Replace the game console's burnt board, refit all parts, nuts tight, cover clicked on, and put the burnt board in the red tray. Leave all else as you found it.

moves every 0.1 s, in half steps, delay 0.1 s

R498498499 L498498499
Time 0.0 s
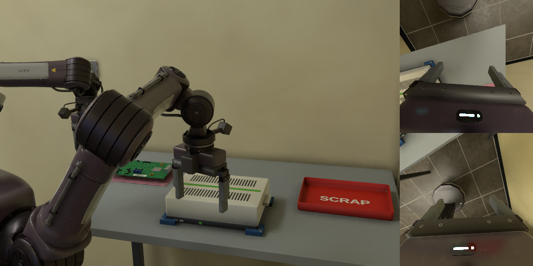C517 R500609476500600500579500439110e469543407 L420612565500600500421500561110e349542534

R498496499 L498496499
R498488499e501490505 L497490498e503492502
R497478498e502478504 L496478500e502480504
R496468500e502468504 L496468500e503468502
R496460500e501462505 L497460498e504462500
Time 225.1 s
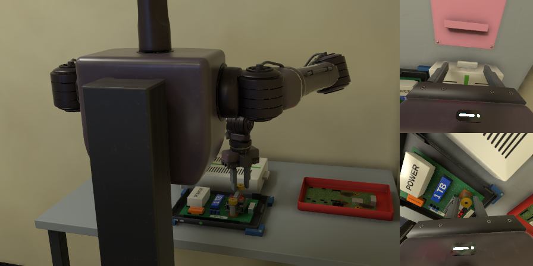C517 R531647578500600500592500540034e585549537 L484645641500600500530500595085e435551590

R498500499500390500500
R498498499500390500500
R499498497500390500500e489474507
R499498497502390501500
R499498497502388501500
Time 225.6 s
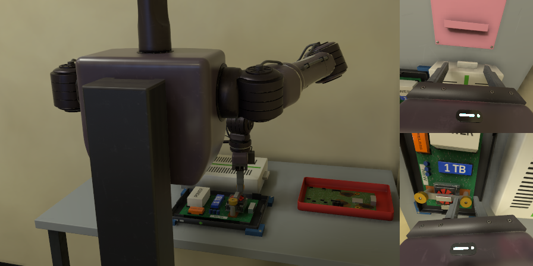C517 R531647578500600500501500600034e582542539 L484645641500600500530500595085e435551590

R499498497500390500500e482476510
R499498497500390500500
R498498499500390500500
R499500497500390500500
R498498499502390501500e490490506
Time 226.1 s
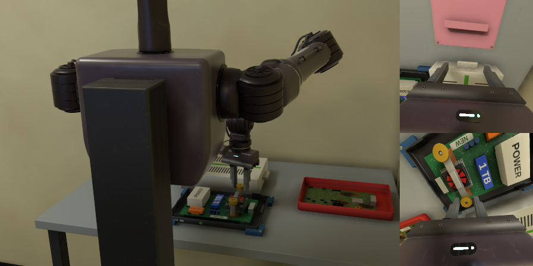C517 R531647578500600500414500551034e579535540 L484645641500600500530500595085e435551590

R499498497500390500500
R501498498500390500500e499500502
R499498497500390500500
R499500497500390500500e499504502
R498498499502390501500e502510501
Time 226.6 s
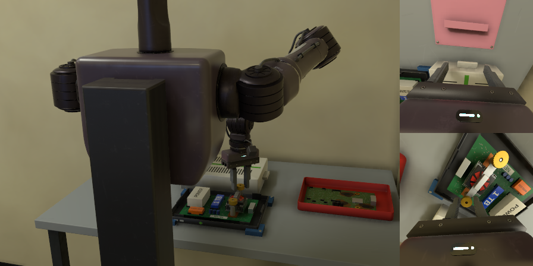C517 R531647578500600500413500451034e578532541 L484645641500600500530500595085e435551590

R499500497500390500500e502506501
R499498497500388500500e499500502
R499498497500390500500e496500502
R498498499500390500500e502506501
R499500497500390500500
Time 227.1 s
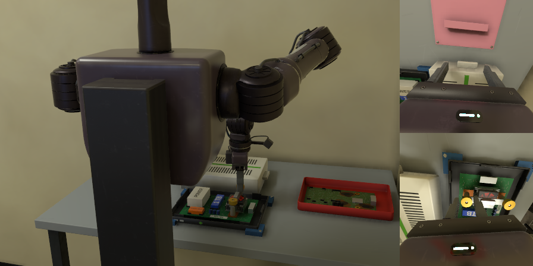C517 R531647578500600500498500400034e578533540 L484645641500600500530500595085e435551590

R501500498500390500500
R498498499500390500500
R498498499500414500500
R499498497500458500500
hold
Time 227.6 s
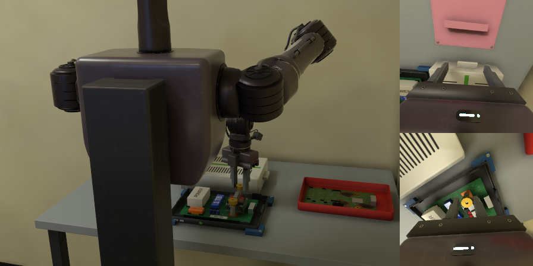C517 R531647578500600500577500437034e575529541 L484645641500600500530500595085e435551590

hold
R501500498500502500485
hold
hold
hold
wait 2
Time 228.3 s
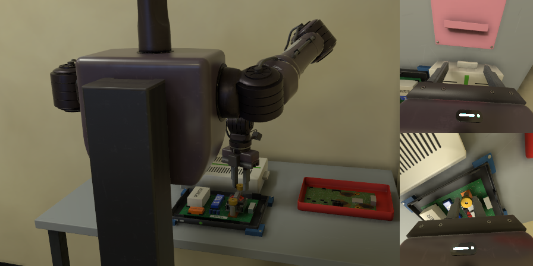C517 R531647578500600500578500437024e575529541 L484645641500600500530500595085e435551590

hold
hold
R498498499500524500500
R498498499500568500500
R498498499500600500500
R498498499500610500500
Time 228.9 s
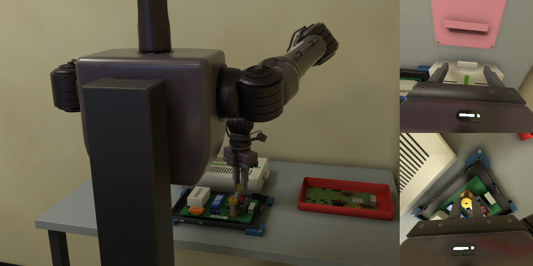C517 R531647578500600500553500415023e576531541 L484645641500600500530500595085e435551590

R498498499500610500500
R498498499500610500500
R498498499500610500500
R498498499500612500500
R497498501500612500500e505522499
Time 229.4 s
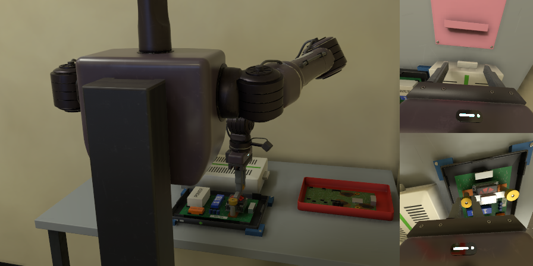C517 R531647578500600500453500412023e582539539 L484645641500600500530500595085e435551590

R497498501500610500500
R497498501500610500500
R499498502500610500500
R499498502500610500500
R499498502498610499500e501522498
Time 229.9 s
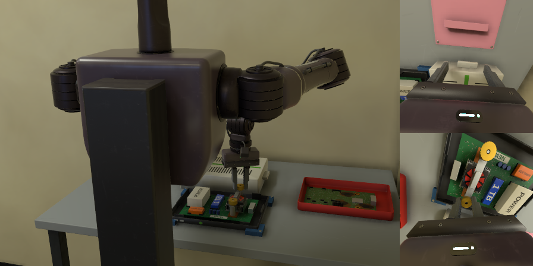C517 R531647578500600500400500496023e584546537 L484645641500600500530500595085e436551590

R499498502498612499500
R500498500500612500500
R500498500500610500500e500514500
R500498500500610500500e493498508
R500498500500610500500
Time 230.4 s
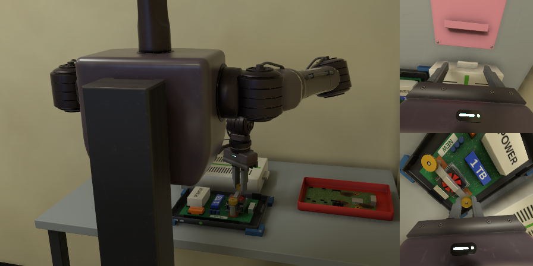C517 R531647578500600500447500585023e586552536 L484645641500600500530500595085e436551590

R500498500498612499500e494500506
R500498500498612499500e494496506
R500498500498610499500
R501498498498610499500e494500506
R501498498500610500500e494496506
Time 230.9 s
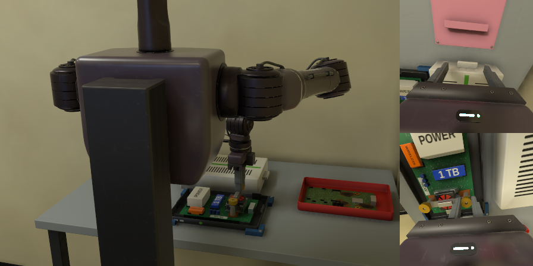C517 R531647578500600500537500593023e585552536 L484645641500600500530500595085e436551590

R501498498500610500500e499496502
R501498498500612500500e494498506
R501498498500610500500
R501498498500610500500e501514498
R499498497500586500500
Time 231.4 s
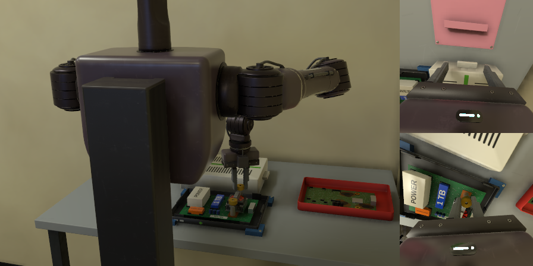C517 R531647578500600500600500504023e585552536 L484645641500600500530500595085e436550590

R499498497500540500500
R499498497500510500500
hold
hold
R499498497500500500511
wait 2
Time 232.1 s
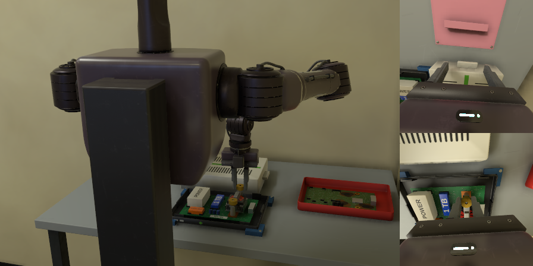C517 R531647578500600500597500475023e586554536 L484645641500600500530500595085e435551590

hold
hold
hold
R498498499500474500500
R498498499500430500500
R499498497500400500500e492480509
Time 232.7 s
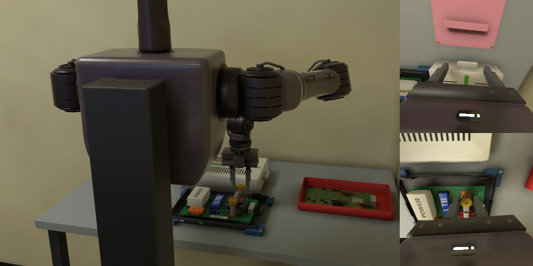C517 R531647578500600500599500483034e586553536 L484645641500600500530500595085e435551590

R499498497500392500500
R499498497500390500500
R498498499500390500500e489474510
R498498499500390500500
R498498499500390500500
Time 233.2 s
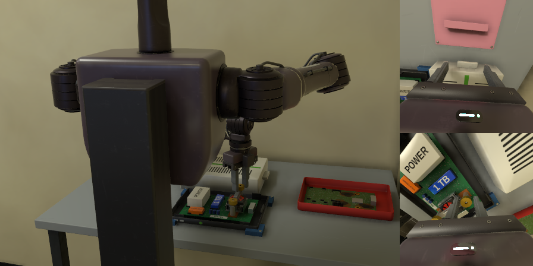C517 R531647578500600500568500573034e584547537 L484645641500600500530500595085e435551590

R499500497500388500500
R499498497500390500500e488476509
R499500497500390500500
R499498497502390501500
R499498497500390500500e486474508
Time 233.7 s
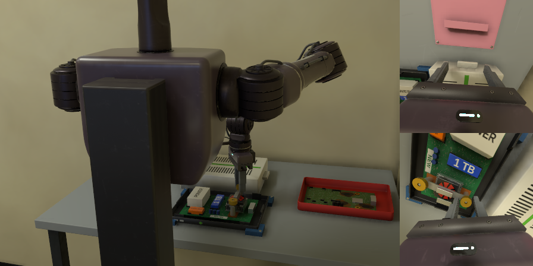C517 R531647578500600500471500596034e582541539 L484645641500600500530500595085e436551590

R499498497500388500500
R498498499500388500500e481470509
R498498499500390500500
R498498499502390501500e494492503
R499498497502390501500
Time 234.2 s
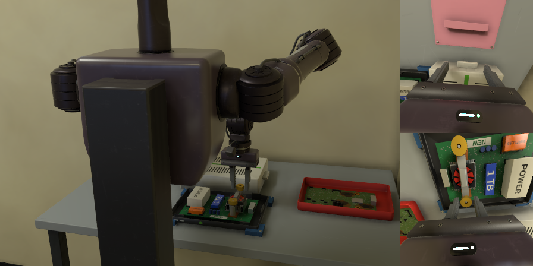C517 R531647578500600500402500522034e578533541 L484645641500600500530500595085e435551590

R502500497500390500500e499504502
R501498498500390500500e502508501
R499500497500390500500e502506501
R498498499500390500500e495500504
R499498497500390500500e495502504
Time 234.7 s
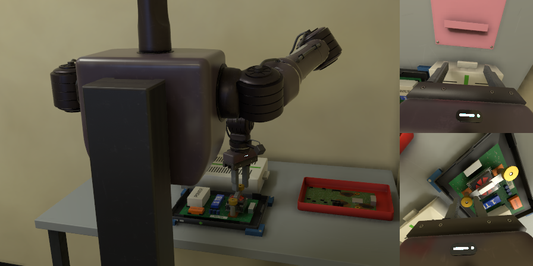C517 R531647578500600500432500427034e578533540 L484645641500600500530500595085e435551590

R498498499500390500500e499500502
R499500497500390500500e495504504
R499498497500390500500
R499498497500390500500
R499498497500388500500
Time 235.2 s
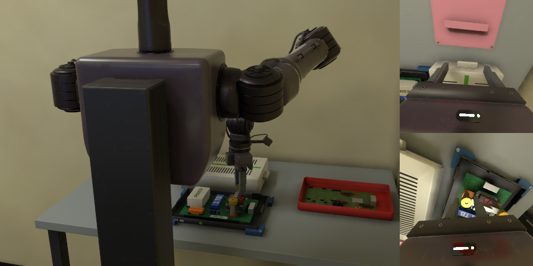C517 R531647578500600500529500404034e577532541 L484645641500600500530500595085e435551590

R498498499500414500500
R498498499500460500500
R501500498500490500500
hold
R499498497500502500485
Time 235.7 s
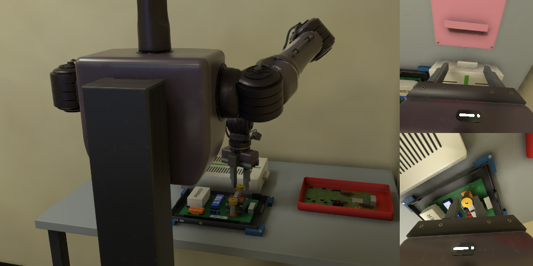C517 R531647578500600500578500438034e574528542 L484645641500600500530500595085e435551590

hold
hold
hold
hold
hold
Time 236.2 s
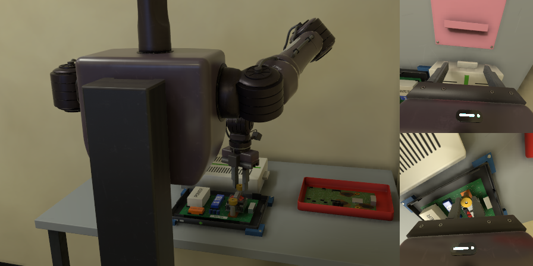C517 R531647578500600500578500437025e574528542 L484645641500600500530500595085e435551590

R498500499502524501500
R498500499502568501500
R498500499500600500500
R498500499500610500500
R498500499500610500500e516528496
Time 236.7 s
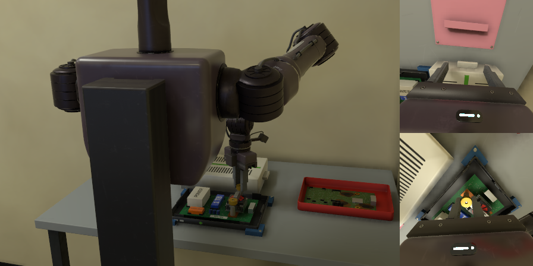C517 R531647578500600500544500410025e577531541 L484645641500600500530500595085e435551590

R498500499500610500500
R498500499500612500500
R498500499500610500500
R500500500500610500500e505524499
R500500500500612500500
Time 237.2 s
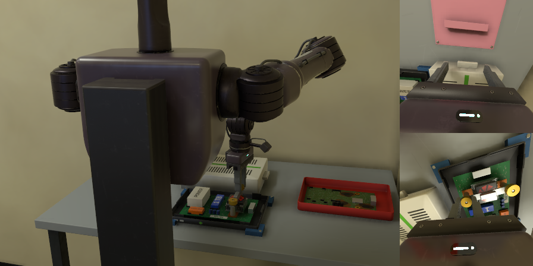C517 R531647578500600500444500417025e581539539 L484645641500600500530500595085e436551590

R500500500500610500500
R500500500500610500500
R500500500500612500500
R500500500500610500500
R500500500500610500500e503522499
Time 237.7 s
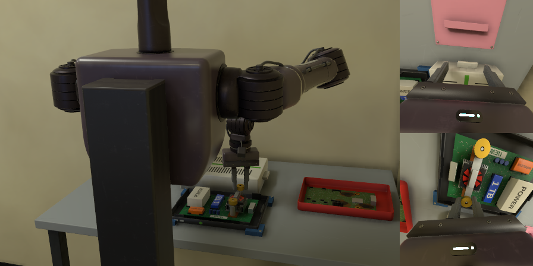C517 R531647578500600500400500507025e584546537 L484645641500600500530500595085e436551590

R500500500498612499500
R500500500498612499500
R500500500500610500500e501520498
R500500500500610500500e494500506
R500500500500610500500
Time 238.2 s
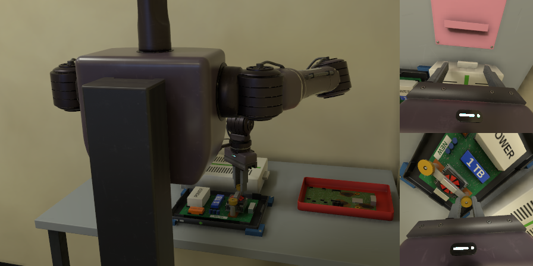C517 R531647578500600500456500590025e586552536 L484645641500600500530500595085e436551590

R500500500500612500500e494504506
R500500500498612499500e493492508
R500500500498610499500
R500500500500610500500e494500506
R500500500500610500500
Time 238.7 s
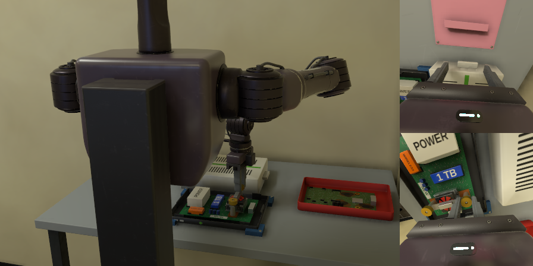C517 R531647578500600500556500583025e585552536 L484645641500600500530500595085e436551590

R500500500500610500500e495502504
R500500500500610500500e494496506
R500500500500612500500
R500500500500586500500e500508500
R500500500500542500500
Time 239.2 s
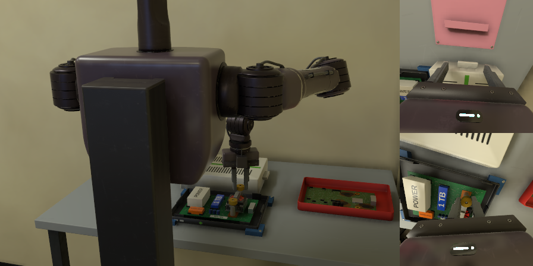C517 R531647578500600500600500493025e586552536 L484645641500600500530500595085e436551590

hold
hold
hold
R500500500500498500510
R500500500500498500509
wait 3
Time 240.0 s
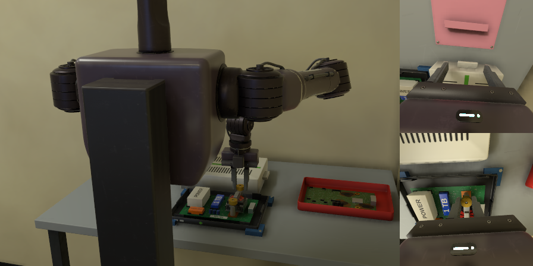C517 R531647578500600500597500475025e586552536 L484645641500600500530500595085e436551590

hold
R499498495500476500500
R499498495500432500500
R498498496500404500500
R498498499500396500500e489478510
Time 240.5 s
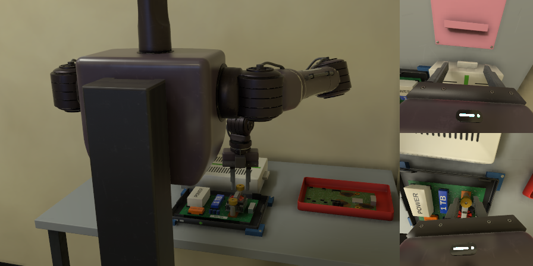C517 R531648578500600500600500499034e585552536 L484645641500600500530500595085e435551590

R500498500500394500500
R498498499500394500500
R499498497500394500500e490478508
R499498497500394500500
R499498497500394500500
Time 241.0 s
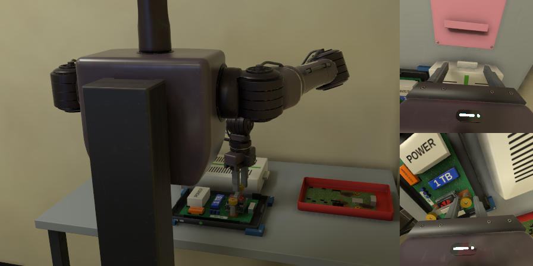C517 R531647578500600500555500583034e584546538 L484645641500600500530500595085e435551590

R499500497502394501500e489476507
R498498499502392501500
R498498499500394500500
R499498497500394500500
R499498497500394500500e481472509
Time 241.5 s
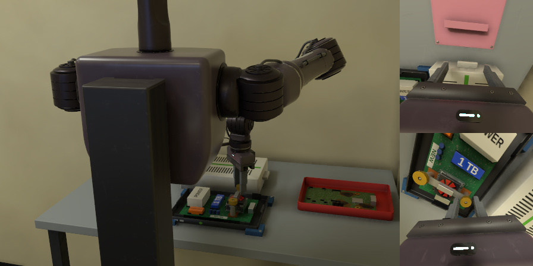C517 R531648578500600500459500591034e581539539 L484645641500600500530500595085e436551590

R499500497500394500500
R498498499502394501500
R499498497502418501500e499502502
R499498497500462500500
R501500498500490500500
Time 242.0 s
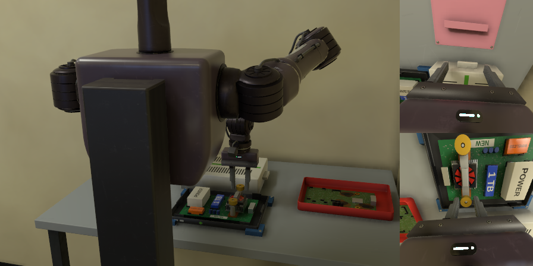C517 R531647578500600500403500526034e578534540 L484645641500600500530500595085e435551590

hold
R499498497500502500481
hold
hold
hold
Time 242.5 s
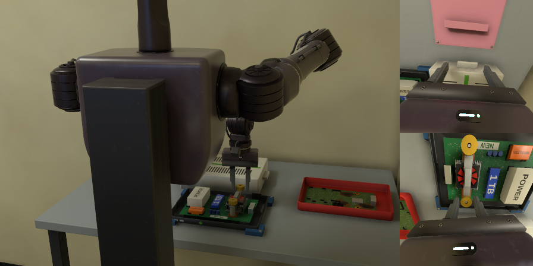C517 R531647578500600500401500517034e579534540 L484645641500600500530500595085e436551590

hold
hold
R499500497500522500500
R499500497500564500500
R499500497500592500500
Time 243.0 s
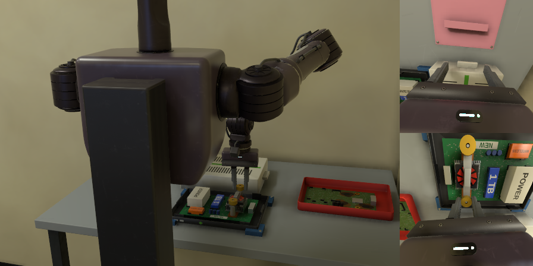C517 R531647578500600500403500523024e579535540 L484645641500600500530500595085e435551590

R498500499500602500500
R498500499500602500500e505524499
R498500499500602500500
R498500499500604500500
R498500499500604500500
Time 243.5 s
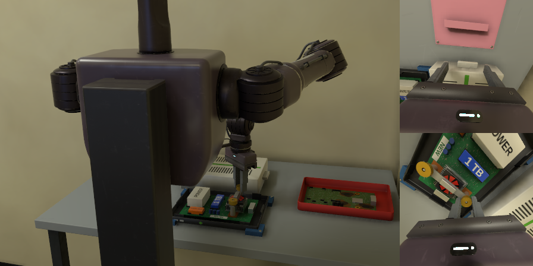C517 R531647578500600500460500592024e582542538 L484645641500600500530500595085e435551590

R498500499498602499500e502522501
R498500499498602499500
R498500499498604499500
R498500499500604500500
R498500499500604500500e499516502
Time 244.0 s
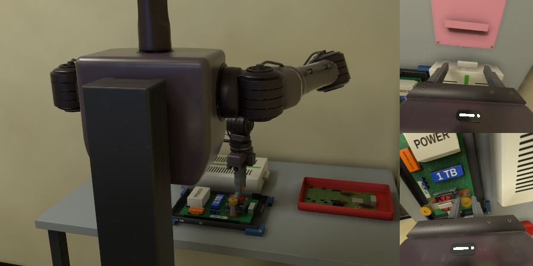C517 R531647578500600500553500585024e585548537 L484645641500600500530500595085e436551590

R500500500500604500500
R500500500500584500500
R500500500500544500500
hold
hold
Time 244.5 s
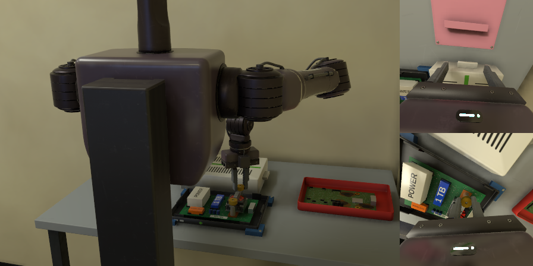C517 R531647578500600500597500525023e585552536 L484645641500600500530500595085e435551590

R499500497500528500500
R499500497500556500500
R499500497500568500500
R499500497500566500500
R499500497500544500500
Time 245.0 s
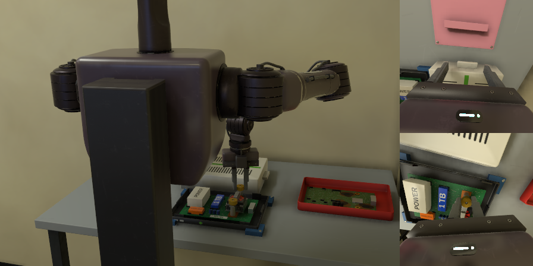C517 R531647578500600500600500495023e586554536 L484645641500600500530500595085e436551590

hold
hold
R498500499500506500514
hold
hold
hold
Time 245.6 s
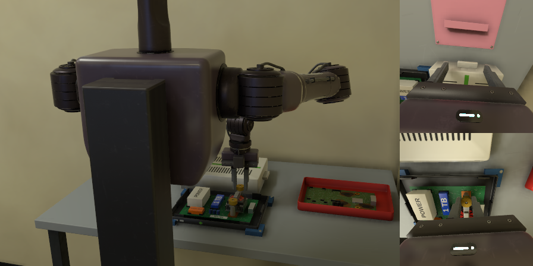C517 R531647578500600500598500478024e586556535 L484645641500600500530500595085e435551590

R500500500500506500500
R499498497
hold
R499498497
hold
hold
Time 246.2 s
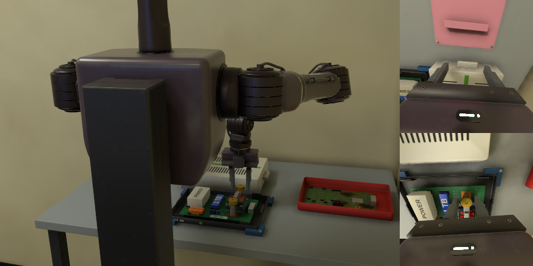C517 R531648578500600500597500475038e586556535 L484645641500600500530500595085e435551590

R498476499500498500500e496470507
R504454505500492500511e498450508
R523458532500460500500e489438510
R544478559500426500523e482446515
R555488579500408500500e477464519
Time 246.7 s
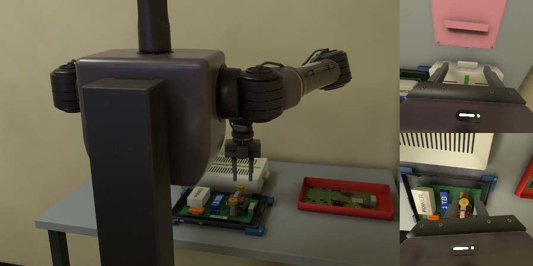C517 R535641583500600500600500497039e585546536 L484645641500600500530500595085e435551590

R559496584500402500526e469478526
R560500582502398501500e462480529
R559498581502398501511
R556496578503404499500
R551498570503414499500
